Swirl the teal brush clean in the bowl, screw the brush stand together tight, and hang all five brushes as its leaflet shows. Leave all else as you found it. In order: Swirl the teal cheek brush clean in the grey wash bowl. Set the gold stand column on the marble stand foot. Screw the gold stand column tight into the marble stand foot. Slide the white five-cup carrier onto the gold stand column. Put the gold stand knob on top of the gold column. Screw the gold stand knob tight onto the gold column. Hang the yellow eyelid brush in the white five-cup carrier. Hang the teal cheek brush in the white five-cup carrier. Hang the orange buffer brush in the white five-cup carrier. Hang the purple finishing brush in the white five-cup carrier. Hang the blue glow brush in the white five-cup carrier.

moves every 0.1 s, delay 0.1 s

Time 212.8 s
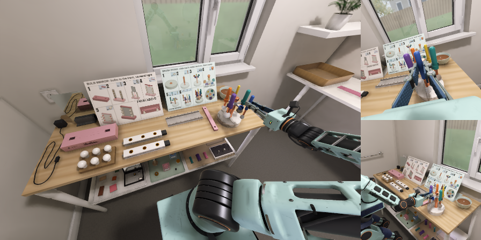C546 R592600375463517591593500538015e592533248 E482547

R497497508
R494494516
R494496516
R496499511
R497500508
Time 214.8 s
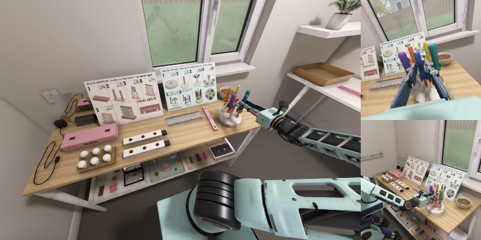C546 R590605383463516591593500538026e598540252 E482547

hold
hold
R503493493
R506485485
R508475479e479475490
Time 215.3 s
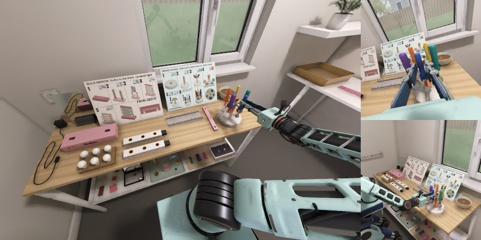C546 R591602380463517591593500538026e595537250 E482547

R510468475
R512466470
R514468467
R513471468
R512474471e479484491
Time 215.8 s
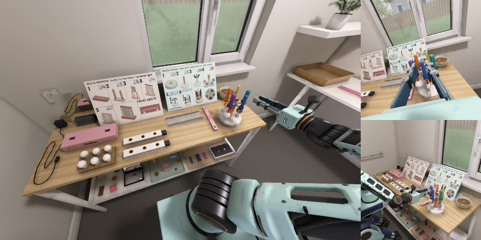C546 R597585364463517591593500537026e580522243 E482547

R510481477e485489495
R508486484
R504493492
hold
R500500500
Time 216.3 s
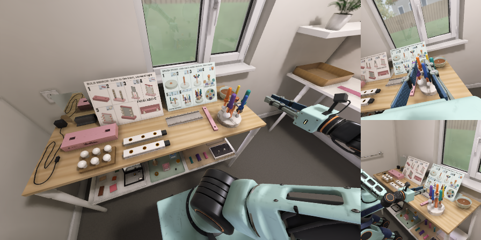C546 R601579357463517591593500538026e574518241 E482547

hold
hold
hold
hold
hold
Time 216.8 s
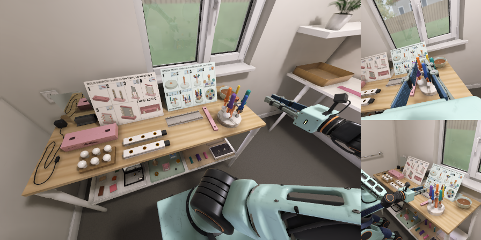C546 R601579357463517591593500538026e575519241 E482547

hold
hold
hold
hold
hold
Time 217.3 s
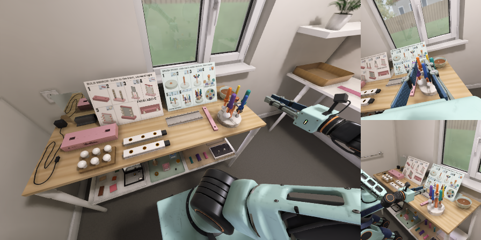C546 R601579357463517591593500538026e575519241 E482547

hold
hold
hold
hold
hold
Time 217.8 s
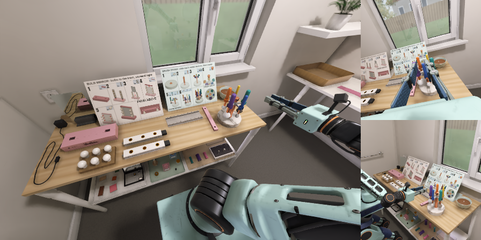C546 R601579357463517591593500538026e575519241 E482547

done
